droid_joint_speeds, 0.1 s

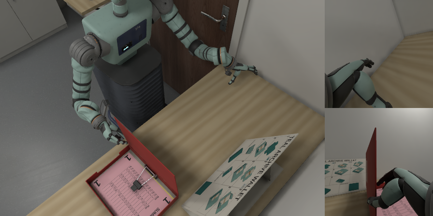R joints 3 21 31 136 57 -64 64, 473 -365 151, 71 48 -51, 69 -62 38, 22, tips 13 14 104, 13 63 106, 5 36 62. L joints 47 19 -8 99 31 -131 122, 616 271 72, 31 -2 -95, -45 -88 -13, 81, tips 12 31 89, 18 -110 89, 4 -111 91. Torso joints 182. Base. Camera 953 -542 1048, -44 36 -83, 70 71 -7

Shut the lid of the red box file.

[-0.31, 0.13, 0.28, -0.08, 0.37, -0.14, 0.28, 0.67, 0.000, 0.000, 0.000, 0.004, 0.021, 0.000, 0.000, 0.000, 0.000, 0.00, 0.00, 0.00, 0.00, 0.00, 0.00, 0.00, 0.00, 0.000, 0.000, 0.000, 0.000, 0.000, 0.000, 0.000, 0.000, 0.000, 0.000, 0.000, 0.000, 0.00]
